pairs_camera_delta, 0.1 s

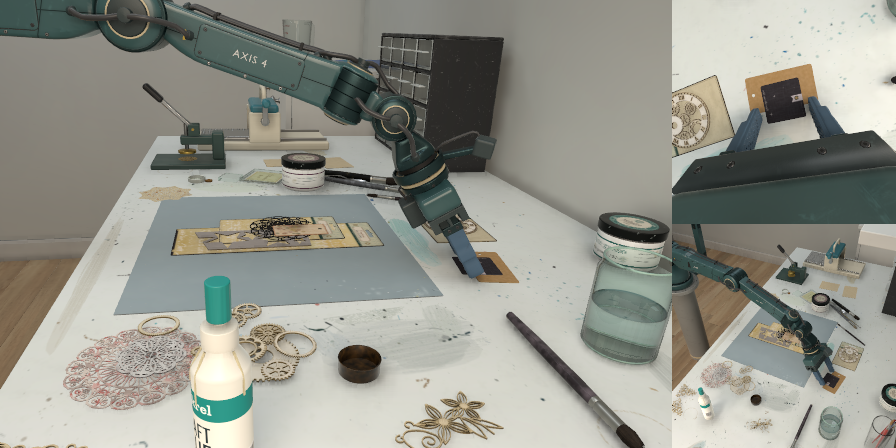R 178 43 697, 50 80 33, 3 36 -93, 65. Camera 296, 4 -93 -35

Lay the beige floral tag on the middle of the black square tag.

position x=-1 y=-6 z=-1 rotation rx=+0.0 ry=-0.1 rz=+0.0
